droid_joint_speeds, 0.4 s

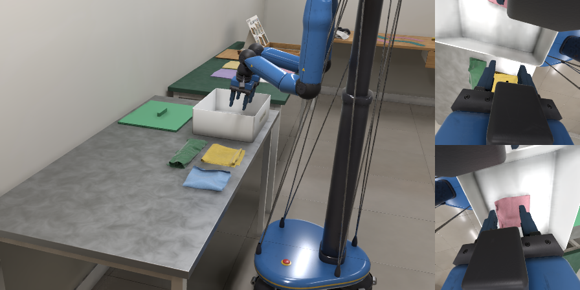R joints -25 -10 116 1 -96 -63, 379 -74 976, 16 9 -98, 99 -4 15, 50. L joints -29 -7 114 1 -96 -62, 382 41 977, 16 -11 -98, -99 1 -16, 50. Torso joints 842. Base. Camera -47 2001 1612, 24 -89 -38, -96 -27 4

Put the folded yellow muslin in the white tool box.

[0.02, -0.01, 0.00, 0.01, 0.00, -0.02, 0.47, -0.02, 0.01, -0.01, -0.01, 0.00, 0.02, 0.47, 0.000, -0.004, 0.251, -0.028]
